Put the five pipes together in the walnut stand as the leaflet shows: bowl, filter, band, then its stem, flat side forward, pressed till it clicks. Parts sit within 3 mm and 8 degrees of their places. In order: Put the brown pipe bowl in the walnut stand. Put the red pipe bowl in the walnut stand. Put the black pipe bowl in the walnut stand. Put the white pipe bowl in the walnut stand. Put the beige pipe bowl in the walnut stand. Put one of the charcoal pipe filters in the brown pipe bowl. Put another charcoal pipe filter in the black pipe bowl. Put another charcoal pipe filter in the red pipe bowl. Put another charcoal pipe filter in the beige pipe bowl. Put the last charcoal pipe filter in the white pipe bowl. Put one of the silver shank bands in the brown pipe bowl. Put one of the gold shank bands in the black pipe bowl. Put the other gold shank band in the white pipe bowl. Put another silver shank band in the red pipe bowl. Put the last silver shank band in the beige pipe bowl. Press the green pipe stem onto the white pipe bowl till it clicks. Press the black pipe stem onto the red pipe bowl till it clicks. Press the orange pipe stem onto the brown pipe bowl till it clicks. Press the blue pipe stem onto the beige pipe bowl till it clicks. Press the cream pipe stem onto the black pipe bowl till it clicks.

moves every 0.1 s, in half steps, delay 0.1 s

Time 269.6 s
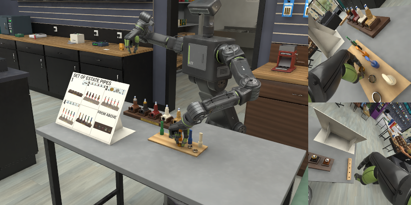C519 R467570686500600500417500444006t515532624i515562625m507544574r490540566l479539559e482554769 L532651543500600501563500422009t515470624i516437625m507456565r490458559l478459553e608589556

L500430504m500500502r500500501l500501501
L500426510
L500426518500498500500t500496499i500504499e514470494
L498426526e514468494
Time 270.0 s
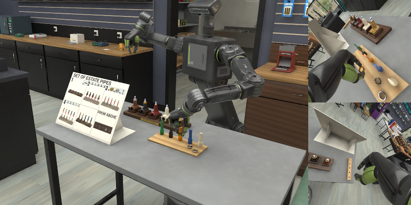C519 R467570686500600500417500444006t515532624i515562625m507544574r490540566l479539559e482554769 L531636545500600500563500422009t515470624i516436625m507456567r490458559l478460554e611584555

L493428548500498500500
L489434570
L485450586502496500500
L482468596
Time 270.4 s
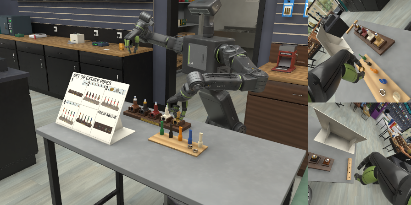C519 R467570686500600500417500444006t515532624i515562625m507544574r490540566l479539559e482554769 L529621559500600500565500424009t515470624i515436625m507456567r490458559l478460554e614578554

L482476600500496498500
L482476598500496498500
L482476600502496500500e478494498
L484476600502496500500
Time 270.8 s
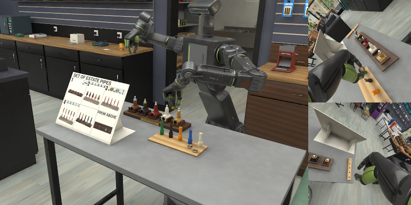C519 R467570686500600500417500444006t515532624i515562625m507544574r490540566l479539559e482554769 L525616577502600500567499426009t515470624i515436625m507456567r490458559l478460554e612578554

L484476600500496500500
L484482598500496500500
L484496594500496498500
L487510586502496498500
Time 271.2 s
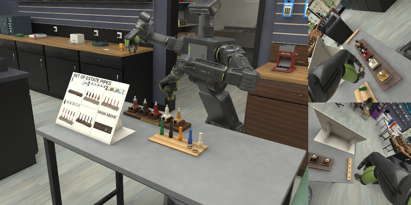C519 R467570687500600500417500444006t515532624i515562625m507544574r490540566l479539559e482554769 L521613599502600499569498428009t515470624i515436625m507456567r490458559l478460554e605577553

L491534562
L495552538
L502546516
L504528504500500502500
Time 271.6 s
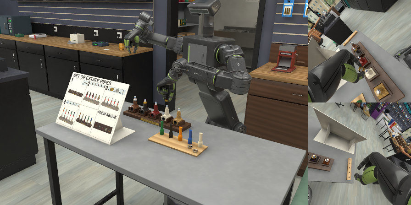C519 R466570687500600500417500444006t515532624i515562625m507544574r490540566l479539559e482554769 L518621611503600500570498429009t515470624i515436625m507456567r490458559l478460554e597582555

L504514500e504500500
hold
hold
hold
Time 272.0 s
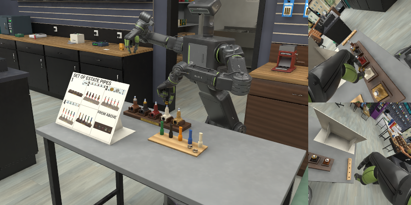C519 R467570687500600500417500444006t515532624i515562625m507544574r490540566l479539559e482554769 L519624611503600500570498429009t515470624i515436625m507456567r490458559l478460554e597583555

hold
hold
L502498498
hold
hold
L504498500
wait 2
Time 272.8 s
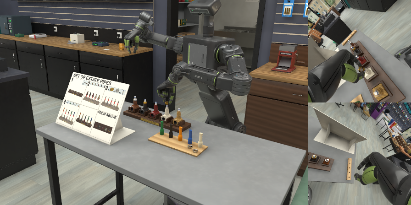C519 R467570687500600500417500444006t515532624i515562625m507544574r490540566l479539559e482554769 L519624611503600500570498429009t515470624i515436625m507456567r490458559l478460554e598583555

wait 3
L502500500502500500500t499497500i501505499m500500501r500500501l501500501
L502504500504500500500
L502506500
L502506500
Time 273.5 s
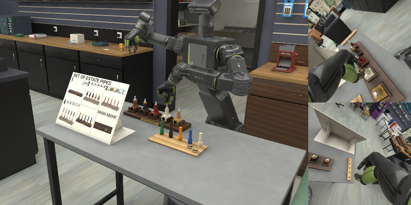C519 R467570687500600500417500444006t515532624i515562625m507544574r490540566l479539559e482554769 L519625611503600502570499429009t514471625i516437625m507456568r490459560l479460555e598583555

L502510500
L502514500t501497499
L504516500t501497499i500501500
L504516500t501500500i499498501m499501506r500501506l500501505
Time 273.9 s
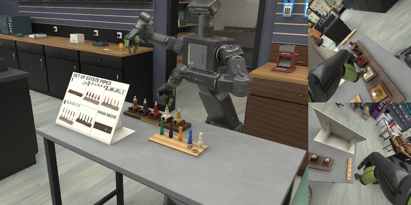C519 R467570687500600500417500444006t515532624i515562625m507544574r490540566l479539559e482554769 L519627611503600502570499429003t514466624i516441624m507456568r490458560l479460555e598584555

L502518500t501497500i500502500m500501504r500501504l500501503
L502516500t500496499i500503499m500500501r499500500l500500501
L502510502t500501500i500501500m500500502r500500501l500500501
L504508500t500497499i500504499m500500501r499500500l501500500
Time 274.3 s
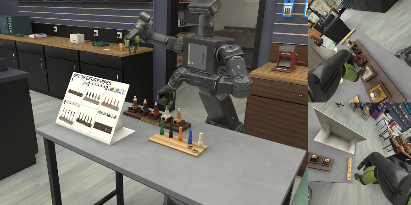C519 R467570687500600500417500444006t515532624i515562625m507544574r490540566l479539559e482554769 L519631611502600502570500429000t515464623i516442624m507457571r490459563l479460557e599586556

Lt501497499i501504499m500500498r500500498l500500498
Lm500500497
Lm500500497l500500498
Lt500497500m500500497r500500497l501499498
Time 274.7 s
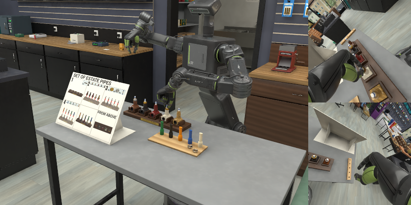C519 R467570687500600500417500444006t515532624i515562625m507544574r490540566l479539559e482554769 L519631611502600502570500429000t515463623i517443624m507457570r490459561l478460556e599586556

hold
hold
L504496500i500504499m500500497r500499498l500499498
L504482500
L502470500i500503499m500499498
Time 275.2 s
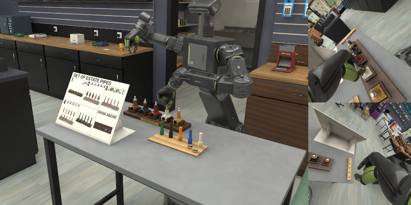C519 R467570687500600500417500444006t515532624i515562625m507544574r490540566l479539559e482554769 L519630611503600501570499429000t515463623i516443624m507456567r490459559l479459554e599586556

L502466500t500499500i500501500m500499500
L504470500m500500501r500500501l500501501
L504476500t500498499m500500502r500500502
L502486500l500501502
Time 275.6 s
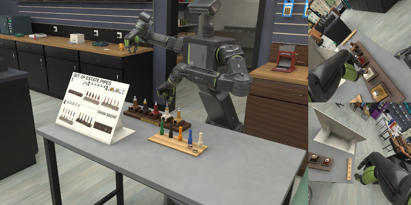C519 R467570687500600500417500444006t515532624i515562625m507544574r490540566l479539559e482554769 L519624611503600502570499429000t515464624i516443625m507456566r490458558l479459553e598584555

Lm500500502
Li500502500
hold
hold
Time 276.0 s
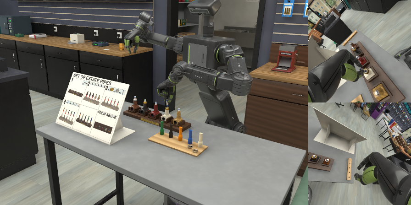C519 R466570687500600500417500444006t515532624i515562625m507544574r490540566l479539559e482554769 L519623611503600502570499429000t515464623i516442625m507456568r490458560l478460555e598583555

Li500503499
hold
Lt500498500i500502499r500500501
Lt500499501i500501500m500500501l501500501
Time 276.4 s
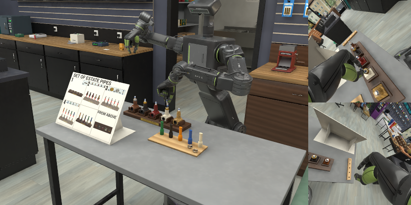C519 R467570687500600500417500444006t515532624i515562625m507544574r490540566l479539559e482554769 L519623611503600502570499429000t515464623i516443625m507456568r490458560l478460555e598583555

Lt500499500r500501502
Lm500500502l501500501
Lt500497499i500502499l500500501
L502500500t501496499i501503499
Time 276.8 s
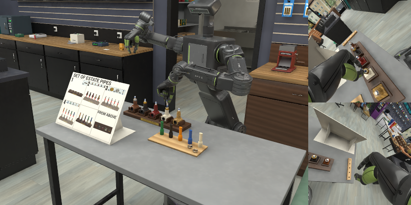C519 R467570687500600500417500444006t515532624i515562625m507544574r490540566l479539559e482554769 L519623611503600502570499429000t515464624i516443625m507456569r490459562l479460556e598583555

L502502500m500500499r500500499
L502504500l500500499
L502504500i500504499
Lr500499499
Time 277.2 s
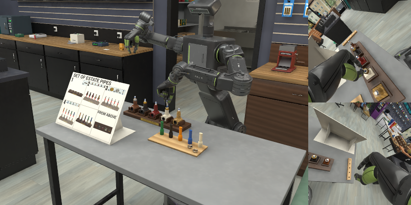C519 R467570687500600500417500444006t515532624i515562625m507544574r490540566l479539559e482554769 L519624611503600502570499429000t515463624i516443625m507456569r490459562l478460556e598583555

hold
hold
hold
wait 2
L504500500506498502500
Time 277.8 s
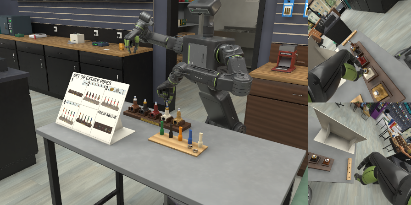C519 R467570687500600500417500444006t515532624i515562625m507544574r490540566l479539559e482554769 L519624611503600502570499429000t515463624i516443625m507456569r490459561l478460555e598583555

L504502500510498506500
L504500498510500508500
L502500498510500506500
L502500498
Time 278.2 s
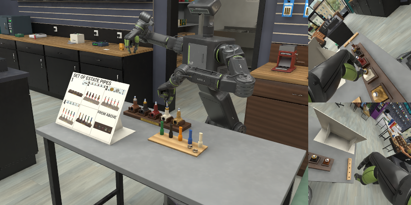C519 R467570687500600500417500444006t515532624i515562625m507544574r490540566l479539559e482554769 L519624611499600508570507429000t515463624i516443625m507456569r490459561l478460555e601585555

hold
hold
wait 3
L504498502
hold
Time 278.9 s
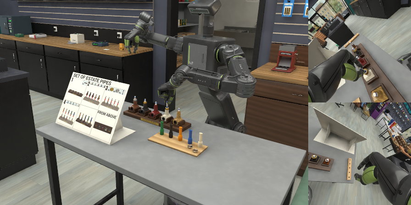C519 R467570687500600500417500444006t515532624i515562625m507544574r490540566l479539559e482554769 L519625611498600510571508430000t515463624i516443625m507456569r490459561l478460555e602585555

L502500502
hold
hold
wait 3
L502496498502500502500
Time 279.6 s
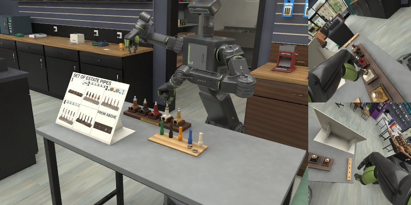C519 R467570687500600500417500444006t515532624i515562625m507544574r490540566l479539559e482554769 L519625611498600510571508430000t515463624i516443625m507456569r490459561l478460555e602585555

hold
L502500498
hold
L502504500
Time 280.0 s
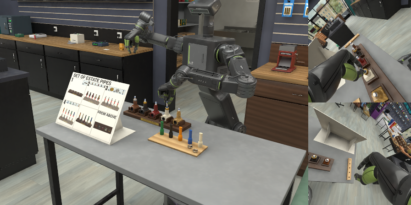C519 R467570687500600500417500444006t515532624i515562625m507544574r490540566l479539559e482554769 L519625611497599510571509430000t515463624i516443625m507456569r490459561l478460555e603585555

L502506500
L502510500
L502512500
L502514500
